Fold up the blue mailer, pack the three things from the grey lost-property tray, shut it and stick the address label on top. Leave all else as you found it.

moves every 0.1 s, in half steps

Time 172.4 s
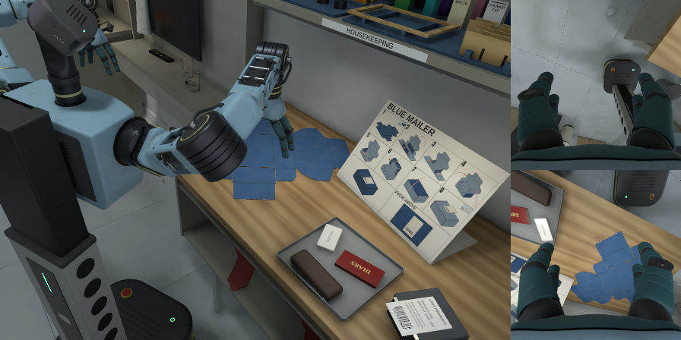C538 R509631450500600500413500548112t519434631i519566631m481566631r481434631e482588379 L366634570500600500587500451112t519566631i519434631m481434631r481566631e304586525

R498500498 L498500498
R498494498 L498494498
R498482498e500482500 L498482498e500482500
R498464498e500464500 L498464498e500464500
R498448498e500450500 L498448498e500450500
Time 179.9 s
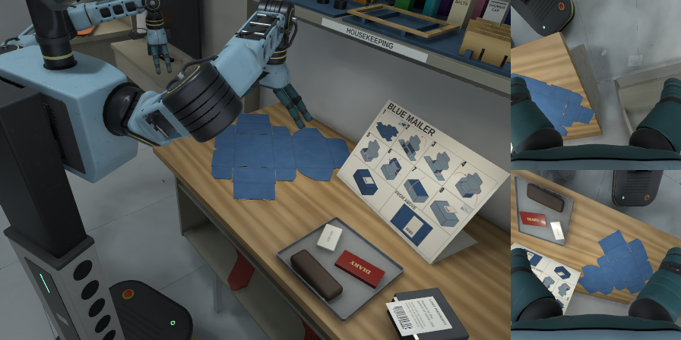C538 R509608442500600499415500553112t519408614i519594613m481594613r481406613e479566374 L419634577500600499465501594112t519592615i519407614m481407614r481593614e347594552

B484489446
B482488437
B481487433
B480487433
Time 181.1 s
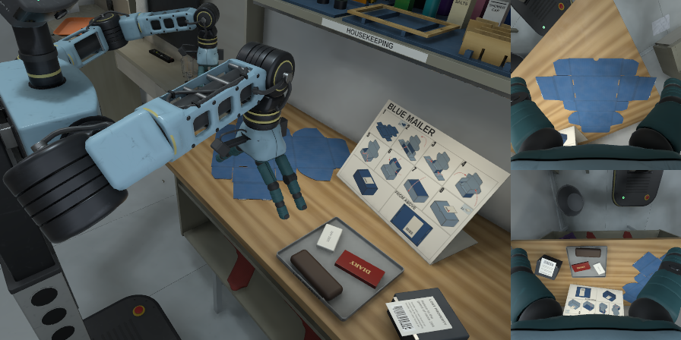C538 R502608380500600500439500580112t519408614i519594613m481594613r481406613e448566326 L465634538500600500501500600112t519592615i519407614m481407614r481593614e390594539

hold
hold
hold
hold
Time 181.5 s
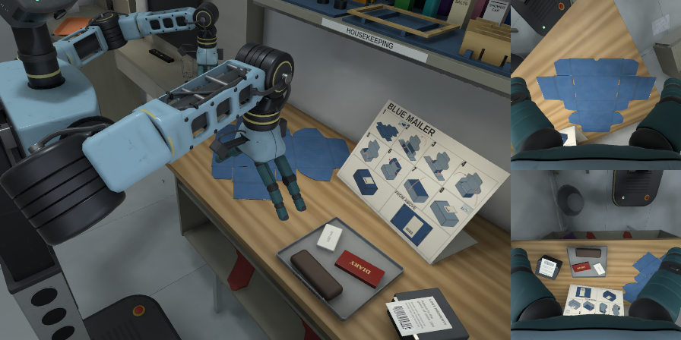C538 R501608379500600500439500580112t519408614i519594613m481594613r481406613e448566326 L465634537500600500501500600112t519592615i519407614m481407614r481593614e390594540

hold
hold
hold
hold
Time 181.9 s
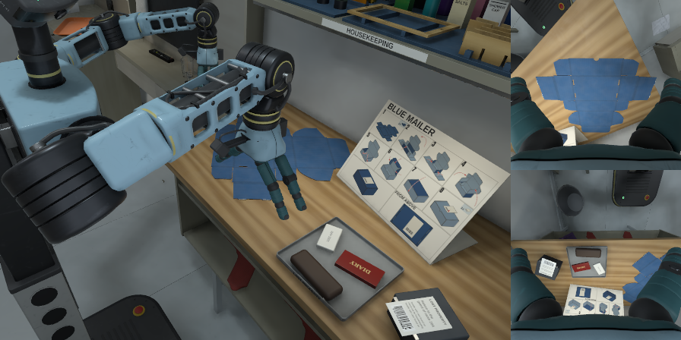C538 R502608379500600500439500580112t519408614i519594613m481594613r481406613e448566326 L465634537500600500501500600112t519592615i519407614m481407614r481593614e390594540

R498500499
R505504503501504498500
R517512508506510492500e511512495
R534522517511518487500e520524490
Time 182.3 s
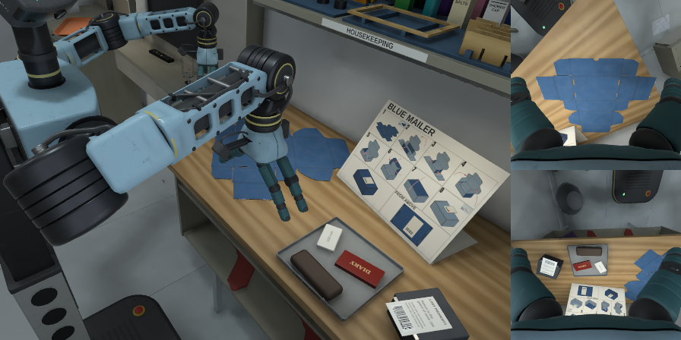C538 R504610380502600502442500582112t519408614i519594613m481594613r481406613e449566325 L465634537500600500501500600112t519592615i519407614m481407614r481593614e390594540

R551534527517526479500e530538487
R566542542526534474500e537550485
R580546561535542469500e548562486
R588546583545546467500e557572490
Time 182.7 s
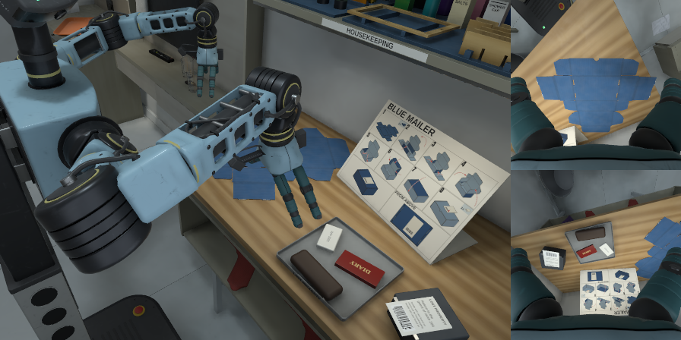C538 R514616386516598513457495590112t519408614i519594613m481594613r481406613e455574323 L465634537500600500501500600112t519592615i519407614m481407614r481593614e390594540

R591542614557546465500e568580497
R584532640567544466500e573584506
R567522654578544474500e569576516
R546522639580548488500e552558516
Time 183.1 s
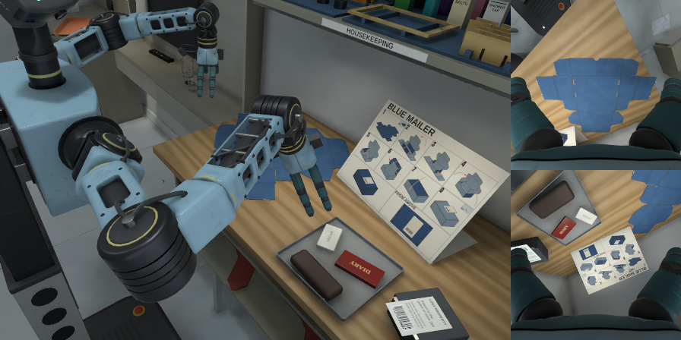C538 R530622408539584538480468593112t519408614i519594613m481594613r481406613e467588324 L465634537500600500501500600112t519592615i519407614m481407614r481593614e390594540

R526536599574556506500e530536510
R515560544567568525500e504512501
R507580496563576540500e483496492
R500594463560582551500
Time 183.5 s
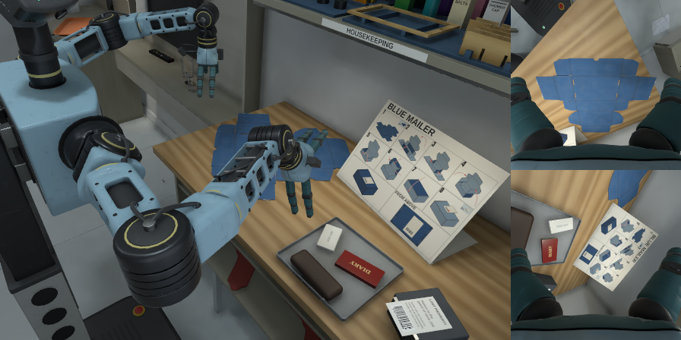C538 R535633419550569552525431567112t519408614i519594613m481594613r481406613e469592324 L465634537500600500501500600112t519592615i519407614m481407614r481593614e390594540

R491600446560584556500
R484596442560582558500
R483576455568570549500e468478490
R491524496573534523500e477486492
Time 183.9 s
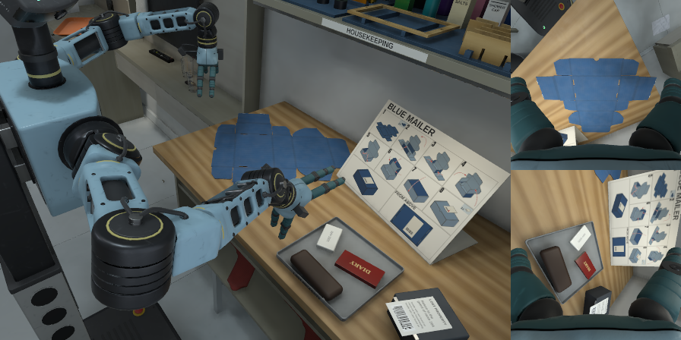C538 R534648411553564555568429517112t519408614i519594613m481594613r481406613e463588321 L465634537500600500501500600112t519592615i519407614m481407614r481593614e390594540

R491462550568482483500e493500496
R472418591553436452500
R436410605536406436500e520524505
R402428592523394433500e522526504
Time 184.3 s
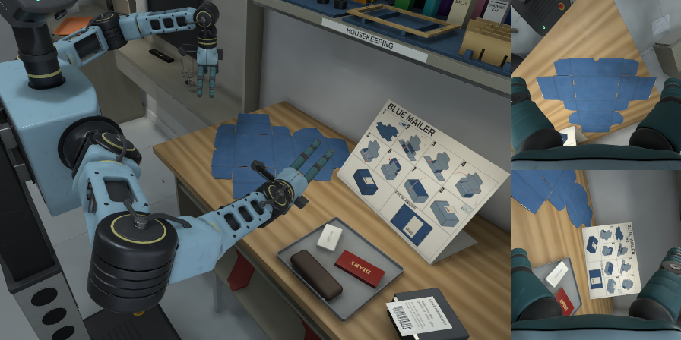C538 R528636425539531587543410513112t519408614i519594613m481594613r481406613e463589321 L465634537500600500501500600112t519592615i519407614m481407614r481593614e390594540

R377462566510390441500e525526507
R369498535496392449500e525526507
R373528505484398459500e526526509
R384550481476408465500e524520510
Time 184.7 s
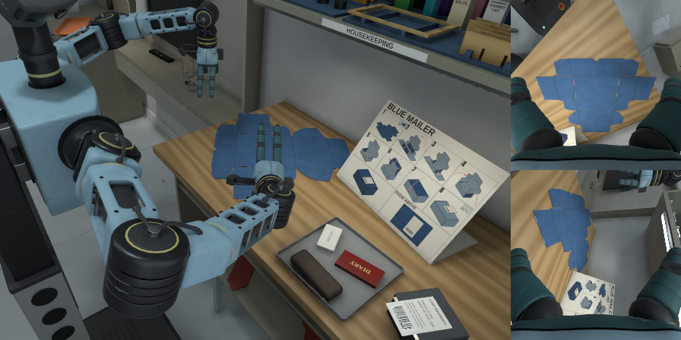C538 R508635432495527596506404527112t519408614i519594613m481594613r481406613e466593322 L465634537500600500501500600112t519592615i519407614m481407614r481593614e390594540

R404562463471418473500e524518512
R424562451469430478500e522516512
R443558447468440482500e519512509
R461548449471452485500e517512508
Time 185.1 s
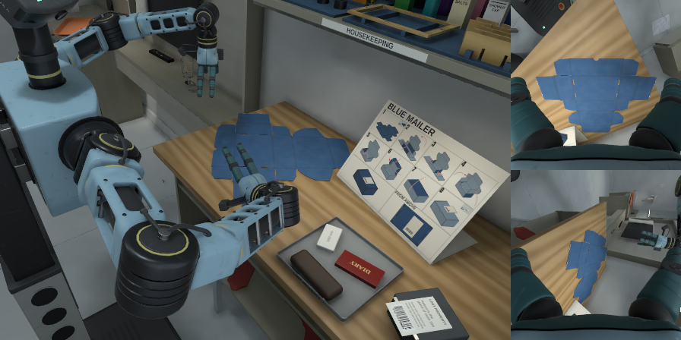C538 R492647423459548577476412541112t519408614i519594613m481594613r481406613e468596323 L465634537500600500501500600112t519592615i519407614m481407614r481593614e390594540

R473538456476464488500
R483526469483476492500
R491514484490486494500
hold
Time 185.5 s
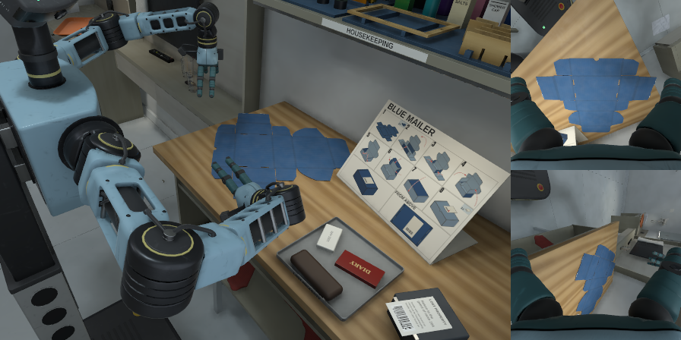C538 R489652417451557566466418546112t519408614i519594613m481594613r481406613e470596324 L465634537500600500501500600112t519592615i519407614m481407614r481593614e390594540

hold
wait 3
R496498499
R494496500
hold
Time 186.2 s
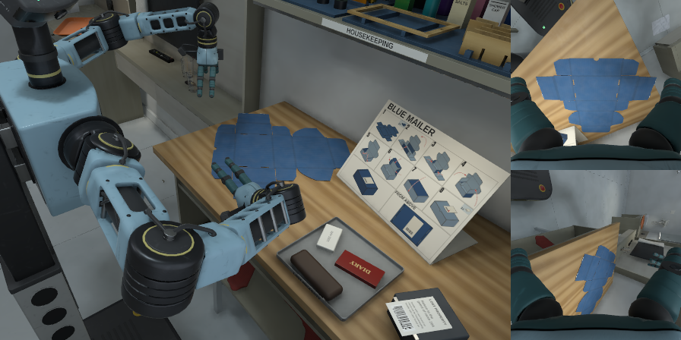C538 R489652417451557566466418546112t519408614i519594613m481594613r481406613e470596324 L465634537500600500501500600112t519592615i519407614m481407614r481593614e390594540

R496498501
hold
hold
E506501
E527503
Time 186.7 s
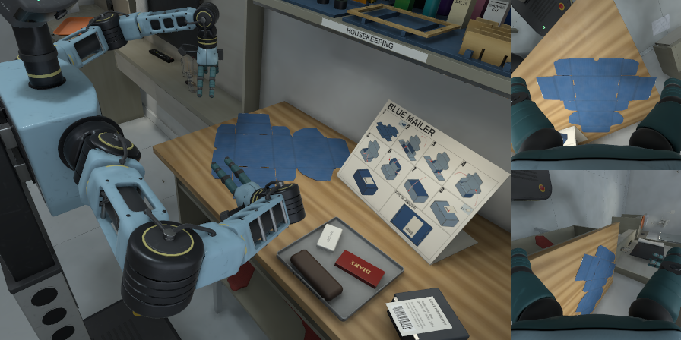C538 R489652417451557566466418546112t519408614i519594613m481594613r481406613e470596324 L465634537500600500501500600112t519592615i519407614m481407614r481593614e390594540

E559506
E592509
E618511
E631513
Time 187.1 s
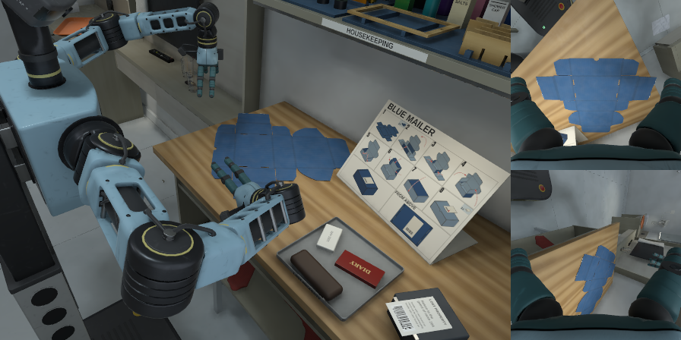C538 R489652417451557566466418546112t519408614i519594613m481594613r481406613e470596324 L465634537500600500501500600112t519592615i519407614m481407614r481593614e390594540

E630513
E613511
E584508
hold
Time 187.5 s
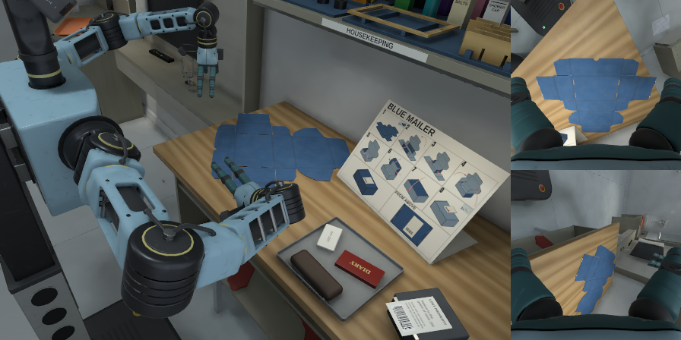C538 R489652417451557566466418546112t519408614i519594613m481594613r481406613e470596324 L465634537500600500501500600112t519592615i519407614m481407614r481593614e390594540

hold
hold
hold
hold
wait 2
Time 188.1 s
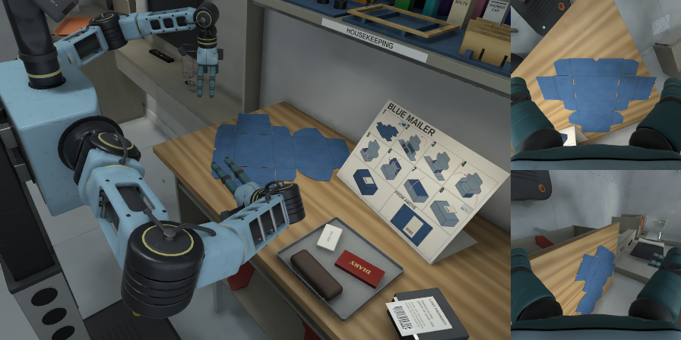C538 R489652417451557566466418546112t519408614i519594613m481594613r481406613e470596324 L465634537500600500501500600112t519592615i519407614m481407614r481593614e390594540

R499500502t500509506i500491506m500491506r500509506 L508534506t500491506i500509506m500509506r500491506
R499502502t500513508i500487508m500487508r500513508 L518570513500498500500t500487509i500513509m500513509r500487509
R499504504500498500500t500513508 L525598519t500487508i500513508m500513508r500487508
R499504504t500512507i500488507m500488507r500512507 L527604521t500489507i500512508m500512508r500488508
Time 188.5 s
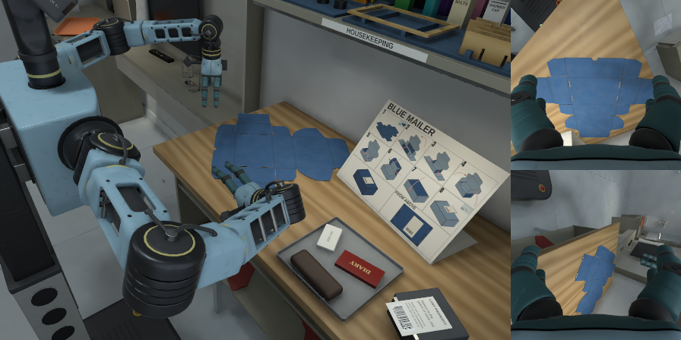C538 R489653417450557566465418545112t519420622i519583621m481583621r481417621e470597324 L468646539499600500500500600112t519579623i519418622m481418622r481582622e392598539

R499504504t500511508i500488508m500488508r500512508 L527606521t500491505i500510506m500510506r500490506
Rt500511507i500488508m500488508r500512508 L527604521t500488507i500513508m500514508r500487508
R496502502t500511505i500488507m500488507r500512507 L527604521t500496502i500506503m500506503r500494503
R498502503t500514503i500488505m500488505r500512505 L528604519t500487505i500521507m500521507r500479507
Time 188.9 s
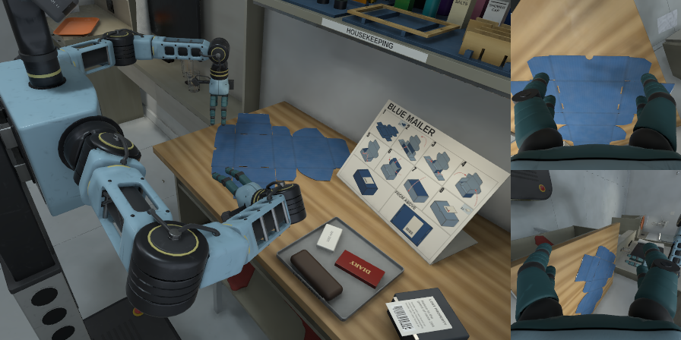C538 R489653418450557565465418545112t519434630i519570629m481570629r481430629e471597325 L474664543499600499500501600112t519569629i519430628m481430628r481570628e397605536

Rt500511501i500488503m500488503r500512503 L527604521t500496502i500505503m500504502r500495503
R499502502498498499500t500513500i500490501m500490501r500510501 L525600519t500498502i500502502m500502502r500498502
R499502502t500512500i500487501m500487501r500513501 L521586516502500497500t500502500i500497500r500503500
Rt500512500i500488500m500488500r500512500 L516568512
